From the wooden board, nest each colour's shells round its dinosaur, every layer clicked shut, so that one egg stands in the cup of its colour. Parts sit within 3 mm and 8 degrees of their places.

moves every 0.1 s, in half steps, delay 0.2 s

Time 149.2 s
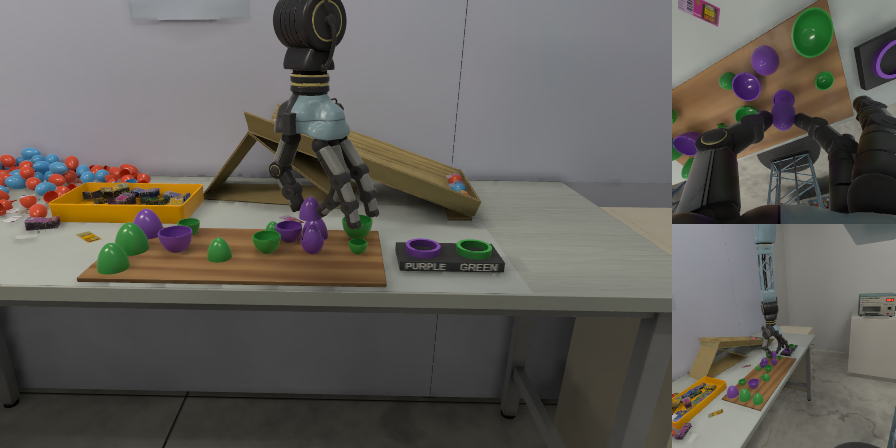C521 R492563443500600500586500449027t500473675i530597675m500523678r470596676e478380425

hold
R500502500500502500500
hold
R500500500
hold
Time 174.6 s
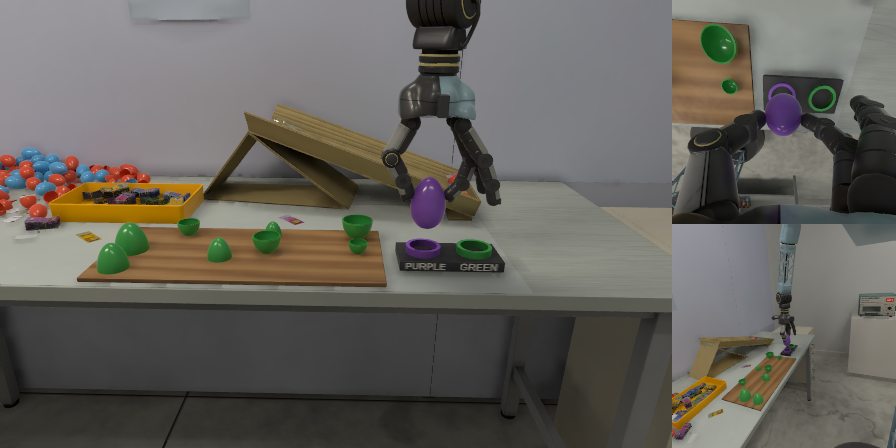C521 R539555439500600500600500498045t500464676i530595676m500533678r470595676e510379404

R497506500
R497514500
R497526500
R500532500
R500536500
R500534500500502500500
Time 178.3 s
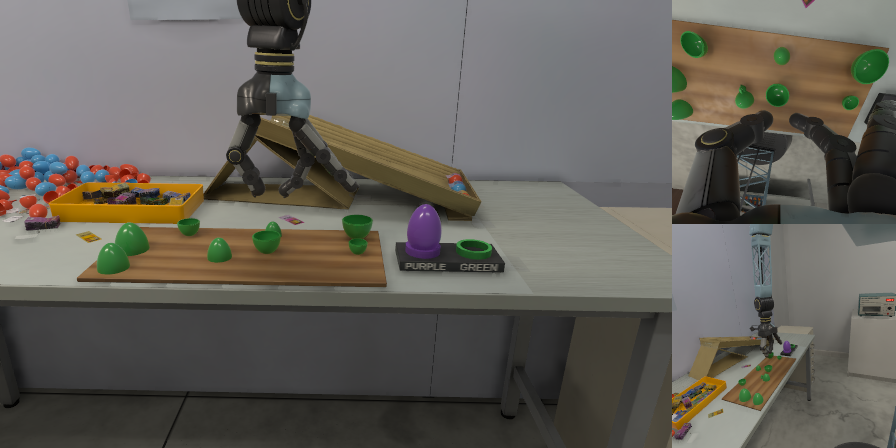C521 R473557443496600500600504504021t500473676i530619662m500518678r470623658e473373427

R442528504t500501500i500506495m500501500r500502498
R469514501t500501500i500503497r500503497
R489506499i500504497
R494502500
hold
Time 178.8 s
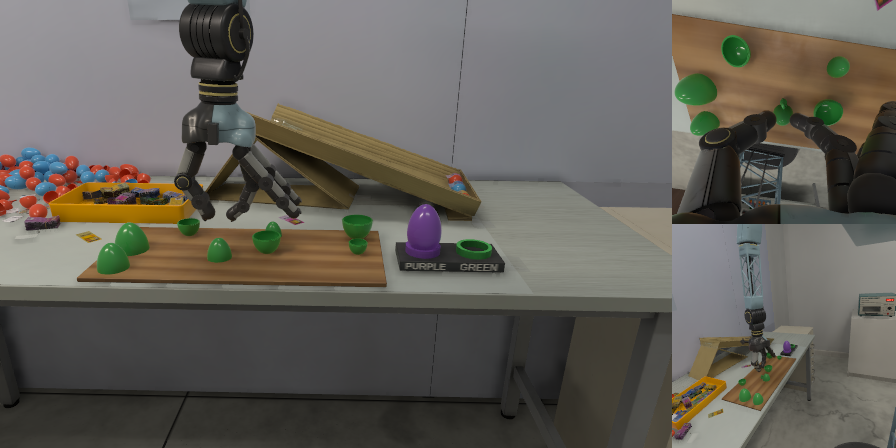C521 R453566445495600499600505506018t500477675i530623659m500519678r470622659e459382432

hold
hold
R500502500
R500508500
R500520500
R501532501
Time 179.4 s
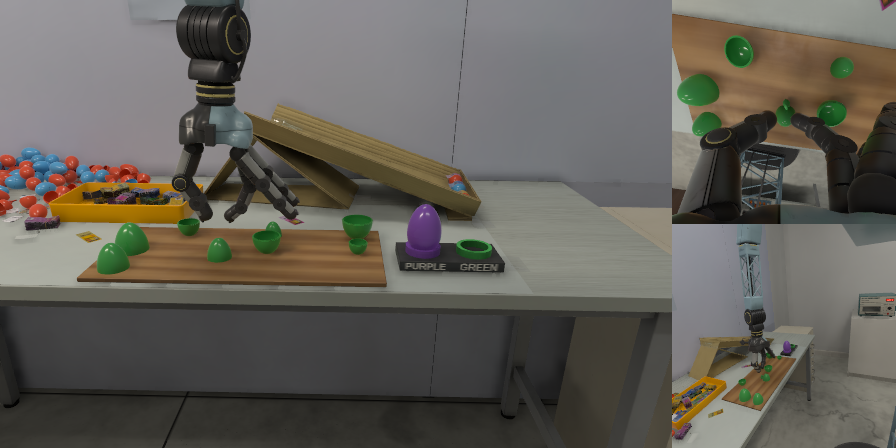C521 R452567445494600499600506506018t500478676i530624658m500519678r470622659e459383433

R500538503
R500538500
R500526500
R501514499
R500504500
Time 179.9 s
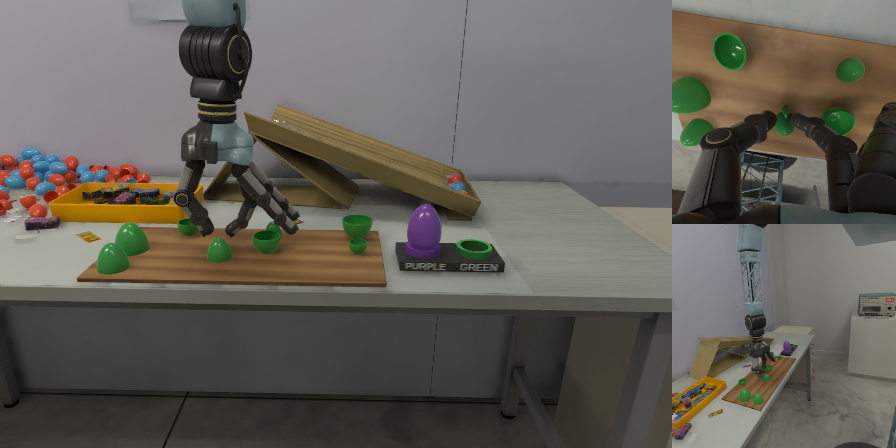C521 R452574445494600499600506506018t500478676i530624658m500519678r470622659e458390433

R500502500
hold
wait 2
R500502500t500503500m500497500r500502498
R500504500t500501500i500499500m500498500r500501499
Rt500501500i500498502r500499500
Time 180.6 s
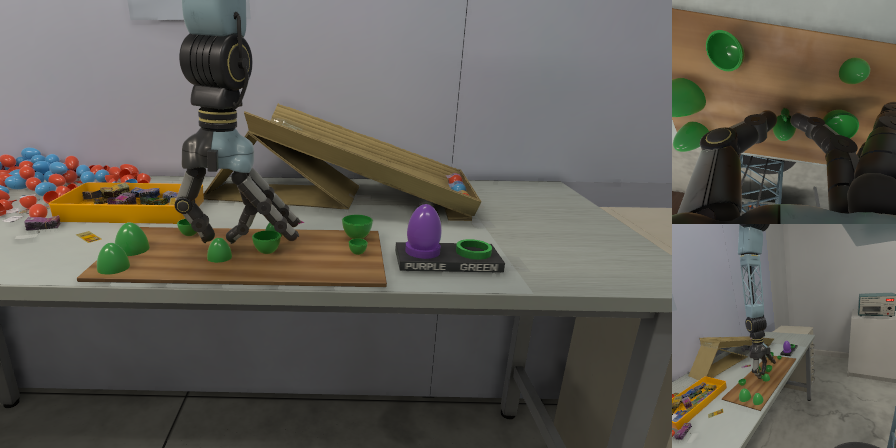C521 R453576445494600499600506506018t500478676i530624658m500519678r470622659e459392433

Rt500502500i500501499m500499500r500503497
Rt500504500i500504496m500496500
hold
Rt500504500m500496500
Rt500504500m500496500
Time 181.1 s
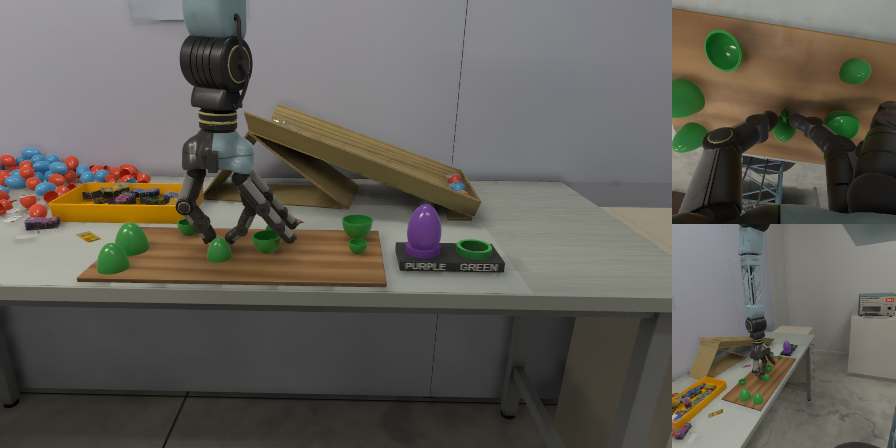C521 R453577445494600499600506506013t500481675i530622660m500517678r470620662e459393433

Rt500504500m500496500
Rt500504500m500496500
Rt500504500m500495500
Rt500501500i500504497m500497499r500503497
Ri500502498r500502499
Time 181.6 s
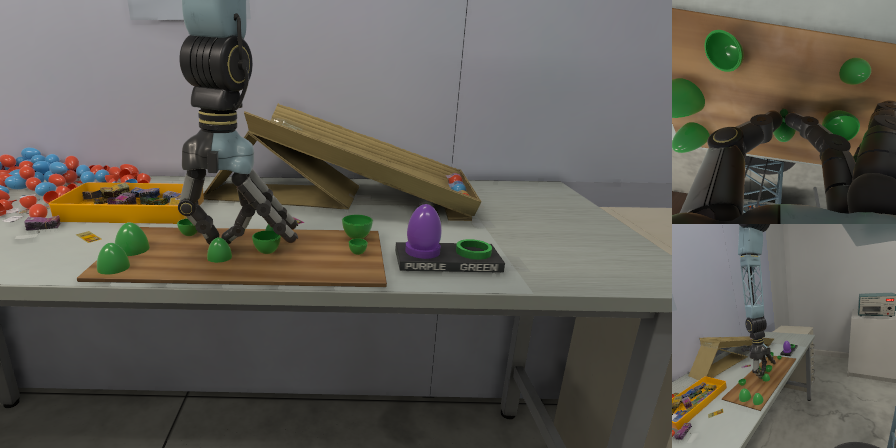C521 R453577445494600499600506506002t500486676i530620661m500511678r470621661e459393433

Ri500500499r500501499
Rt500501499i500498501r500500499
Ri500495504m500498499r500498502
Rr500495504
hold
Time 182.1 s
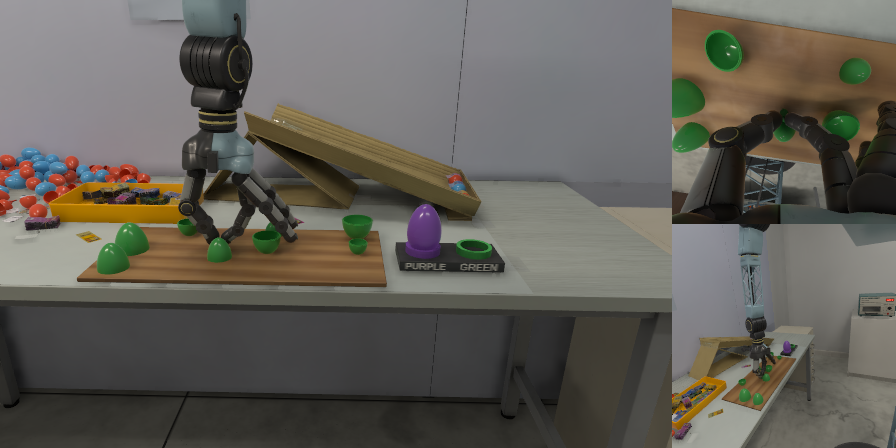C521 R453577445494600499600506506002t500486676i530620660m500511678r470620661e459393433

Rt500502499i500497502m500497499r500499500
R503496500
R510490499501498499500
R530472500501492499500
R557448500500482500500
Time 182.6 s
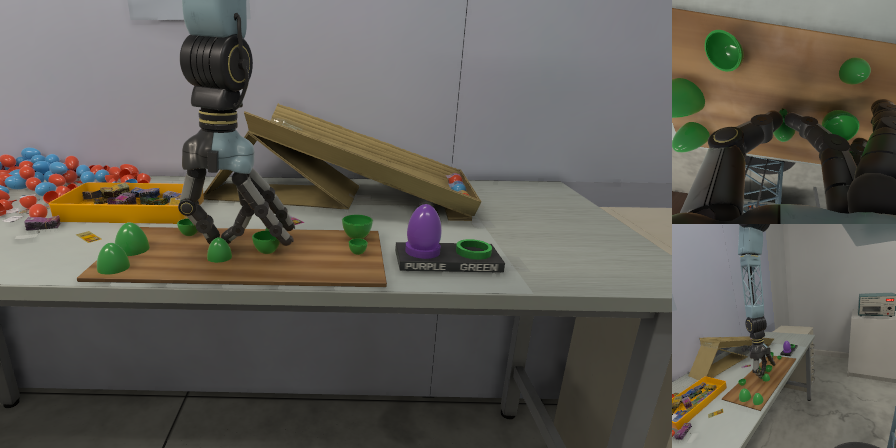C521 R453576445495600499600506506002t500486676i530615664m500511678r470613667e459393433

R588430501500474500500
R613422497500468500500
R628434497500464500500
R632454496499462501500
R632480496497462500500e601492448
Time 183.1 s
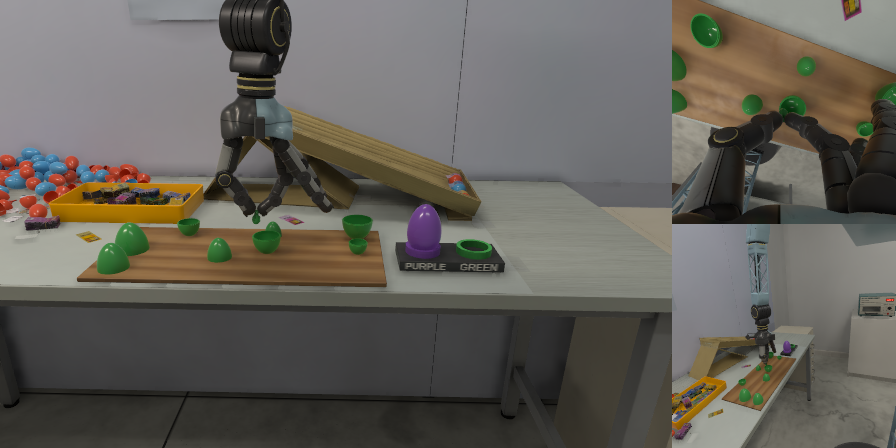C521 R472562445495600499597505525002t500486675i530615664m500511678r470613666e470380429

R633498498499462499500e602514445
R622514497500464500500e586532452
R603526498500470500500e568544459
R574530498500478500500
R544522501
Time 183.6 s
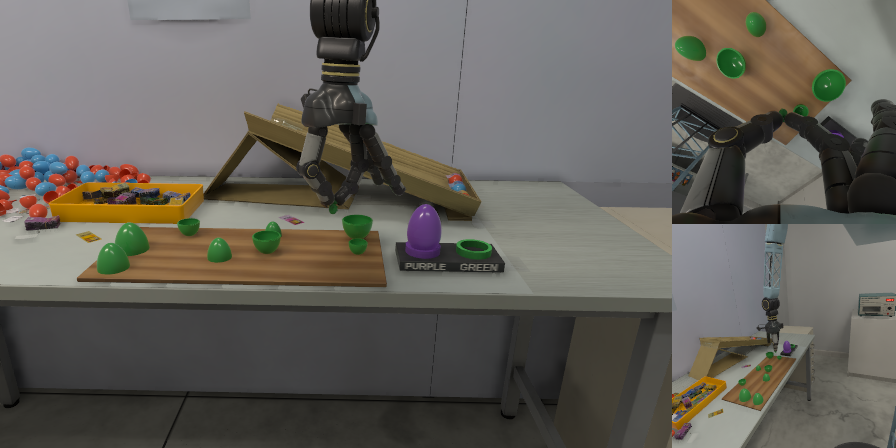C521 R504560444495600497583506555002t500486675i530615664m500511678r470613666e495379416

R518514499501496499500
R504504502501498499500
hold
R500500500
hold
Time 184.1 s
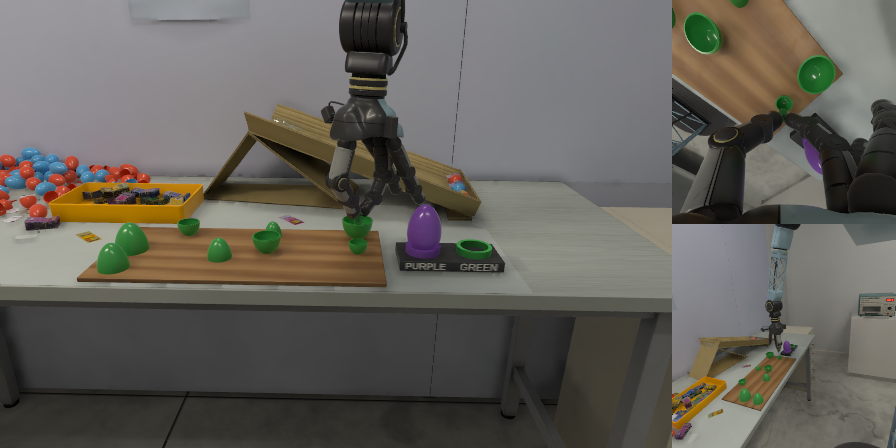C521 R512564444496600497578505562002t500486675i530615664m500511678r470613666e502385411

hold
hold
R500506500
R501514499
R501526499
R501532499
